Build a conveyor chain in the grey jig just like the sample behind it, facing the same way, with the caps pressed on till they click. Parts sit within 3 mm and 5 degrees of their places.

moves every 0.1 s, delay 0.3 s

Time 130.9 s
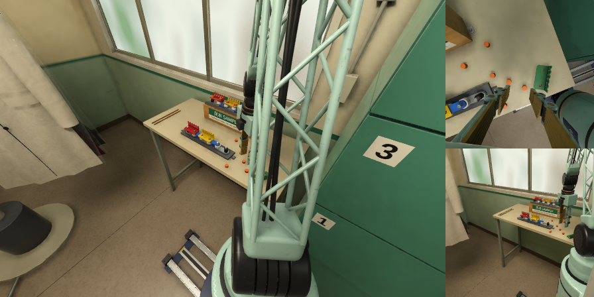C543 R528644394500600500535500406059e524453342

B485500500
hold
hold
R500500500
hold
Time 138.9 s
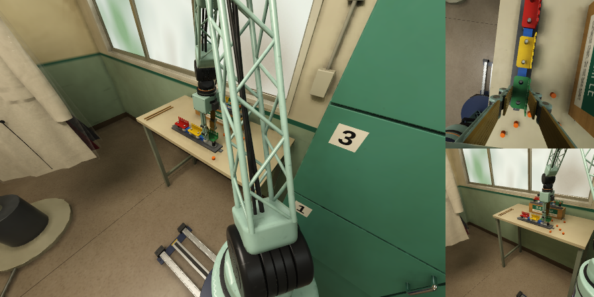C543 R481647441500600500563500578041e498470370

R500510500
R500510500
R500507500
hold
hold
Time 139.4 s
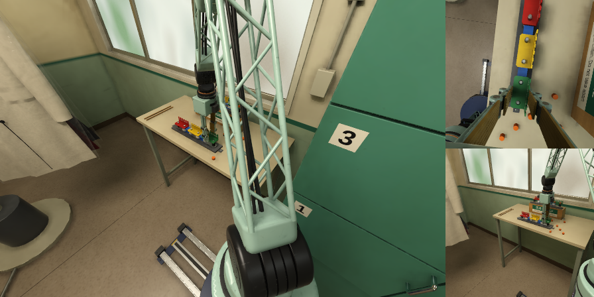C543 R481651441500600500563500578041e498472372

hold
R500501500500500499514
R500501500500500499511
R499501500500500500500
R500501500
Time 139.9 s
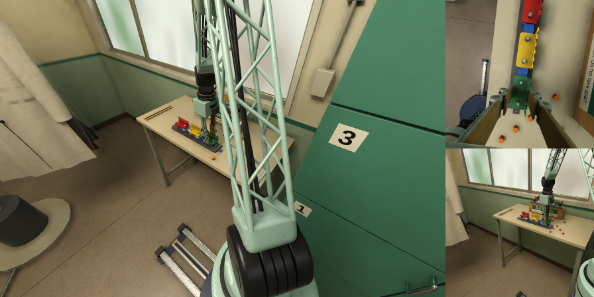C543 R481652441500600500563500578041e498472373

hold
hold
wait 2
R500487500
R501474499500499500500
R507464491500495500500
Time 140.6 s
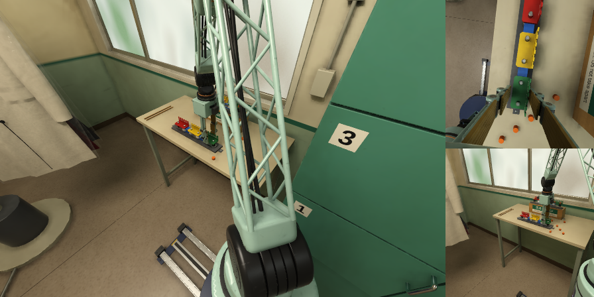C543 R481653441500600500563500578053e497472373

R515466482500490500483
R525475469500485500500
R532487461499482500500
R536498457499481500500
R536501457498482499500
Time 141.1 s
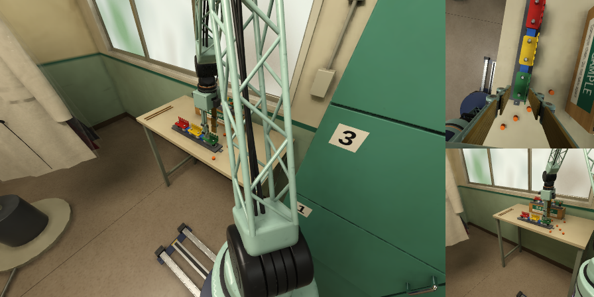C543 R484640437500600501557499582053e501465363

R535506458498482498500
R534513460498481498500
R530525464498481499500
R524533471498482499500
R514533483498486498500
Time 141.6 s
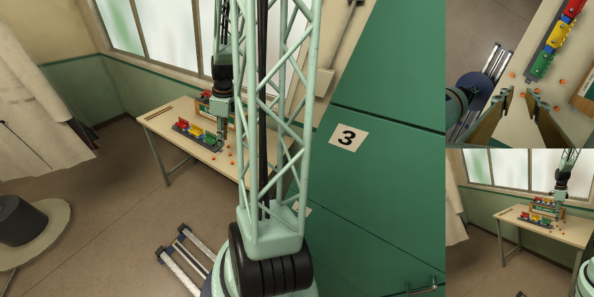C543 R501638416499600502527499596036e511456348

R506526492499491498500
R501514498
R500505500500498499500
hold
hold
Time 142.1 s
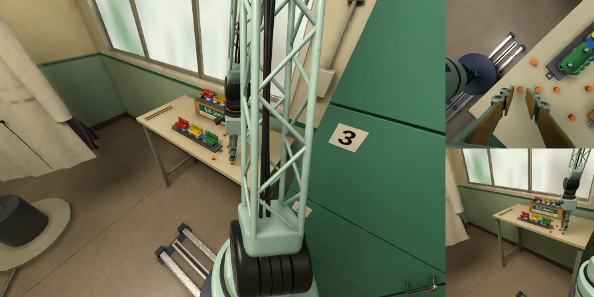C543 R511652403499600500499500600036e515459355

R500511501
R500520501
R500524501
R500517499
R500510500
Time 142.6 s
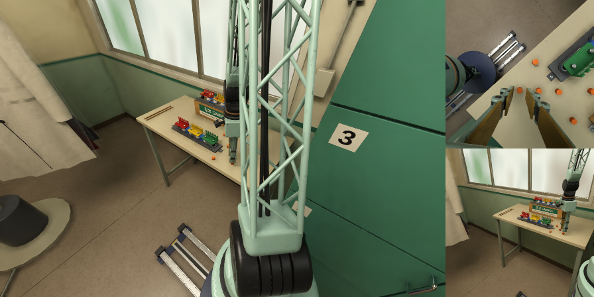C543 R511654404500600501498499600036e514461358

hold
hold
R500499500500500500472
hold
R500500500
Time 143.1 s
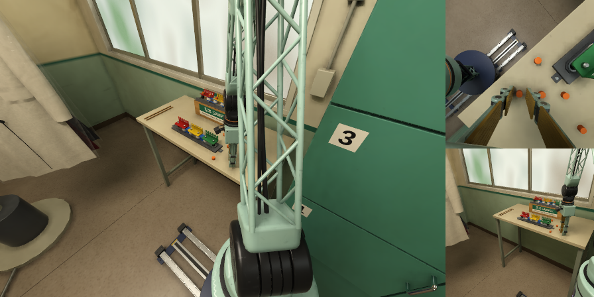C543 R511662404500600500498500600036e514466366

hold
hold
hold
hold
hold
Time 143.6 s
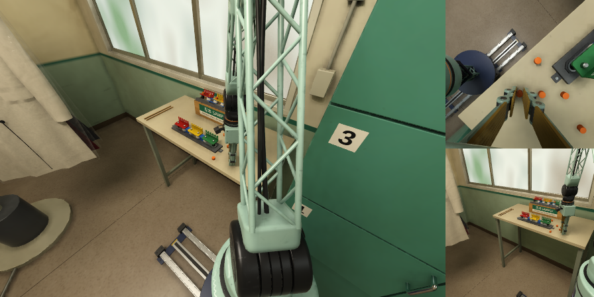C543 R511662404500600500498500600018e514466366

R499488500500498500500
R497474502500494500500
R488461507500489500500
R477461515499485500500
R465471523499483500500
R458484530499482500500
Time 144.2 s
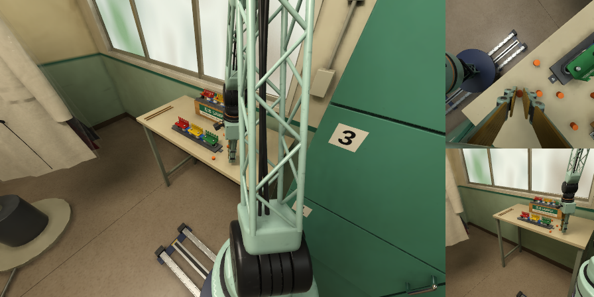C543 R510655404500600501492499600017e514462361

R454495534499482501500
R454499536500482502500
R456501538501482502500
R459501541501482502500
R462501544501482502500
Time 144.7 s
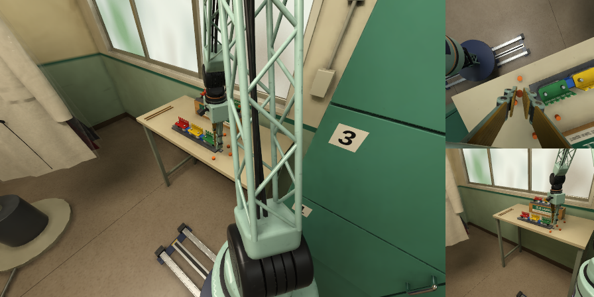C543 R491644418502600499462502592017e505460354

R465501546501483503500
R468502547502483503500
R471503546502483502500
R477506537502487501500
R484507526502491501500
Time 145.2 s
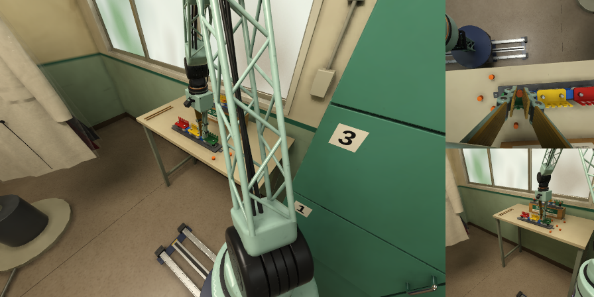C543 R471644440501600498435502576017e494469367

R493505512
R498502504502498502500
hold
hold
R500503501
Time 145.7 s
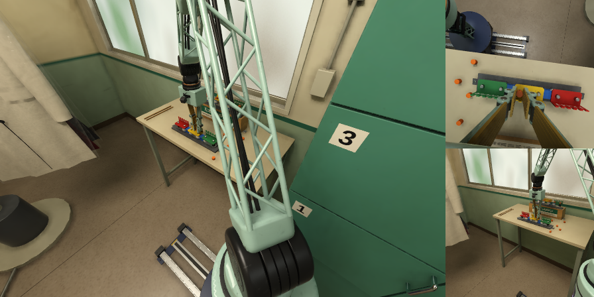C543 R463646454501600499422501563017e488477377

R500506501
R500508501
R500508500
R500509500
R500509500
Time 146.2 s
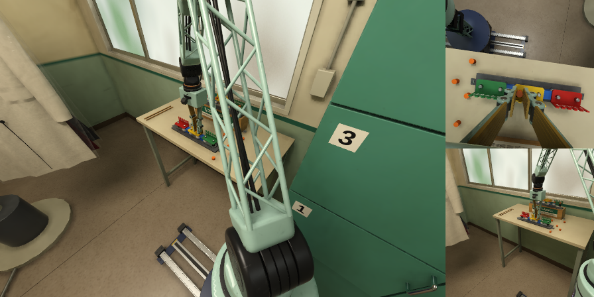C543 R463648454500600499422500563017e489477377

hold
R500504500501500500500
hold
hold
R500502501499500500515
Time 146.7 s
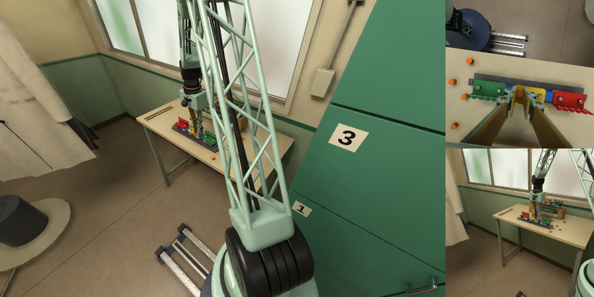C543 R463650454500600500422500563017e488478379

R500501501500500500511
hold
hold
R500499500
hold
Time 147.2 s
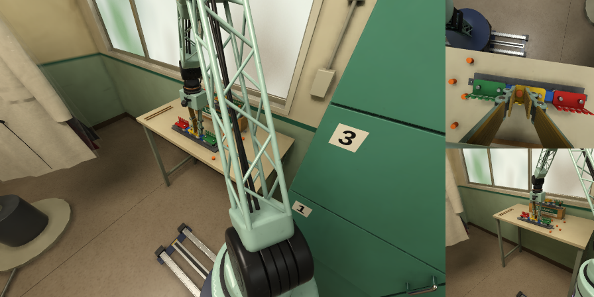C543 R463651454500600500422500563029e488479379

hold
hold
R502489496
R505478490500500500507
R514476475
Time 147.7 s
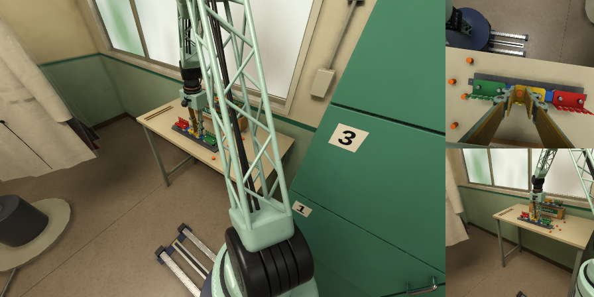C543 R463651454500600500422500563029e488478379

R523485461
R528493452
R529497450
R528502450
R528506451
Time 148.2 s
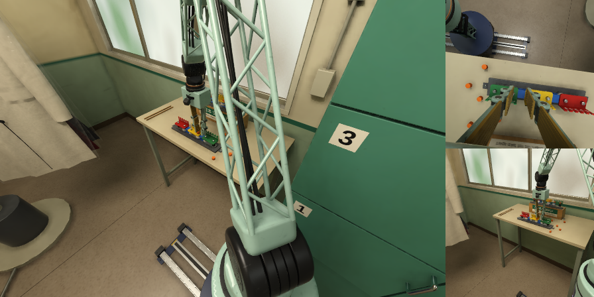C543 R470642442499600501422499563036e492470369

R526513454
R524520459
R515524472
R508522485
R503514496
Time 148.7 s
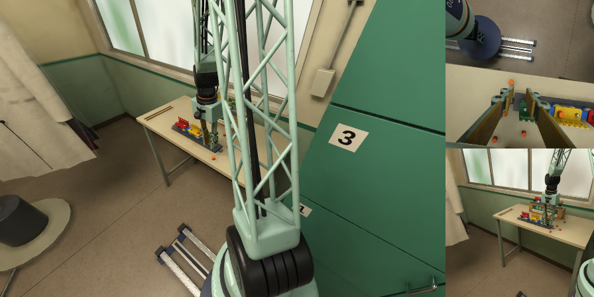C543 R483646418499600502422498563036e500461356

R501505499
R500500500
hold
R500502500
R499511500
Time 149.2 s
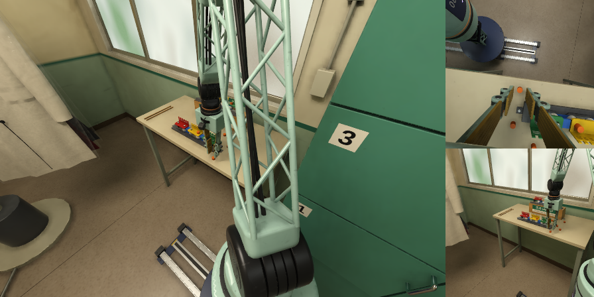C543 R487653412500600501422499563036e500463359

R498520500
R499522501
R500517500
R500510500
hold
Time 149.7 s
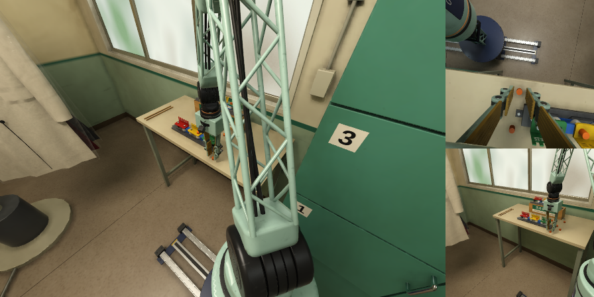C543 R486659412500600500422500563036e499466363

hold
R500499500500500500473
R500500500
hold
hold
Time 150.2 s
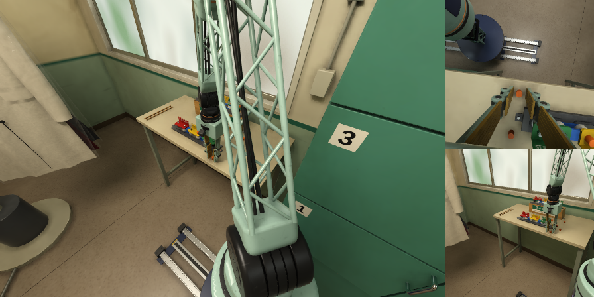C543 R486662412500600500422500563036e498468368

hold
hold
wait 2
R500487501
R499473503
R495461512
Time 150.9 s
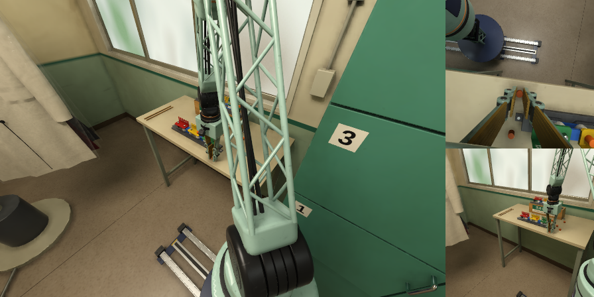C543 R486662412500600500422500563017e498469368

R490462526
R486471540
R482484549
R480496553
R481502551
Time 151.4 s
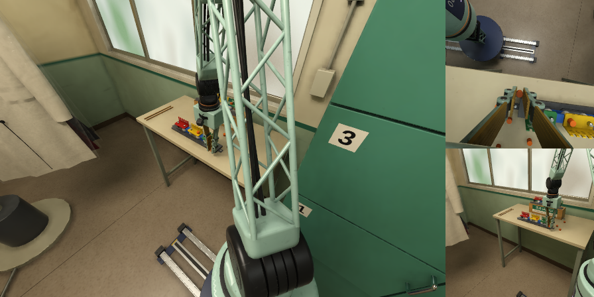C543 R484648417500600501422499563017e500462358

R485506541
R489507528
R494505514
hold
hold
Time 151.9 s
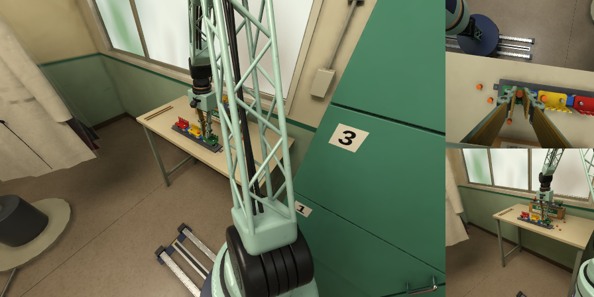C543 R476645441501600498422502563017e496470369

hold
R500503500
R500506500
R500508500
R500508499
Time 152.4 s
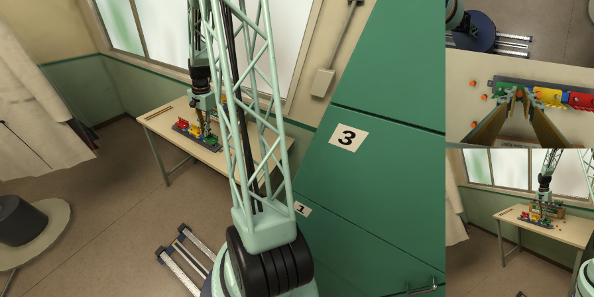C543 R475646445500600500422500563017e495471371

R500509499
R500509500
hold
R500504500
hold
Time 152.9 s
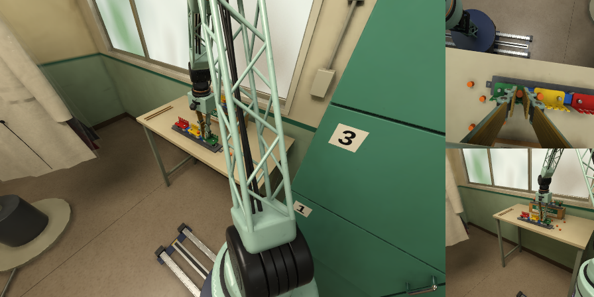C543 R475650445500600500422500563017e494473374

hold
hold
R500502500500500500515
R500501500500500500511
hold
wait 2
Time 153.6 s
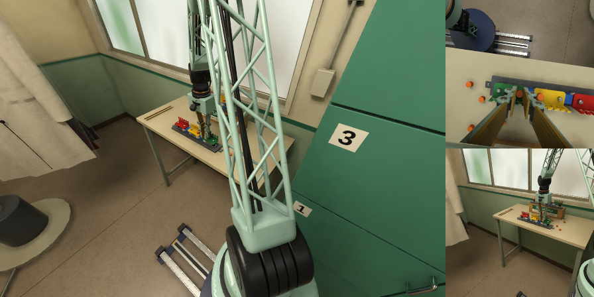C543 R475651445500600501422500563017e494473374

R500499500
hold
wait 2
R502488498
R505477493500500500507
R515476479
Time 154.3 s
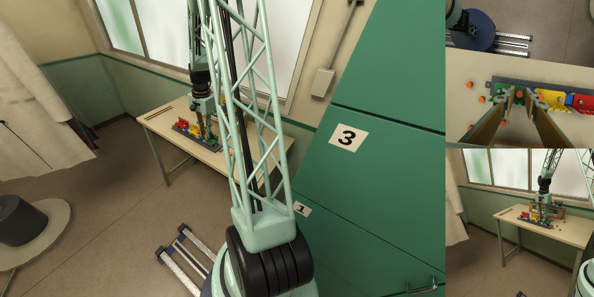C543 R475651445500600500422500563029e494473374

R525486466
R534494459
R539497461
R545500468
R549502475
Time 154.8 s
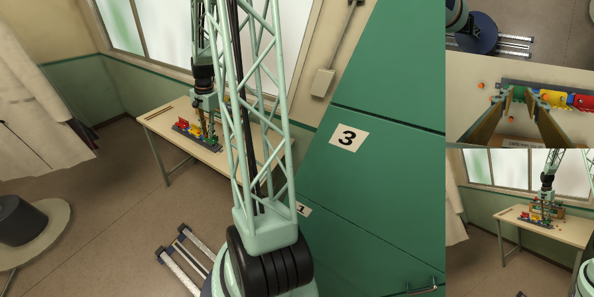C543 R480643437500600501422499562036e499466364

R547512482
R540523487
R525527493
R512524496
R503515499
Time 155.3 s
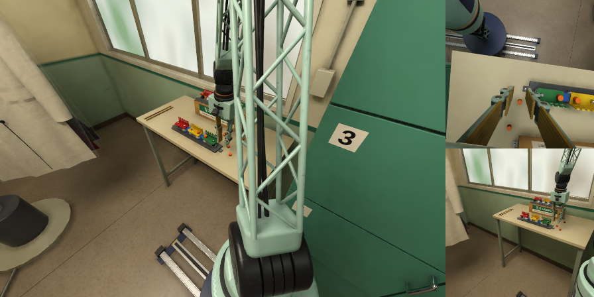C543 R503644421498600502422497562036e511460356

hold
hold
hold
R500511501
R500521501
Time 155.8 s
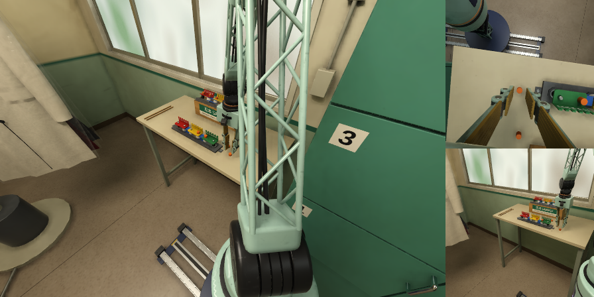C543 R510653419499600500422499563036e514464363

R500524501
R500517499
R500509499
hold
hold
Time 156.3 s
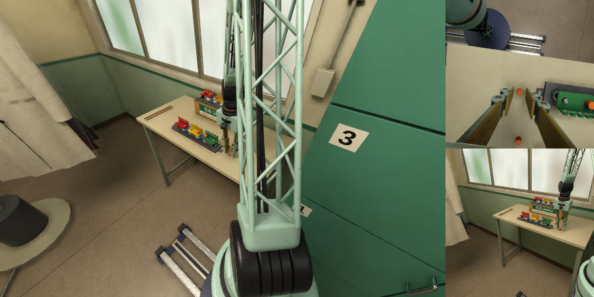C543 R510660419500600500422500563036e513468369

R500499500500500500473
R500500500
hold
hold
hold
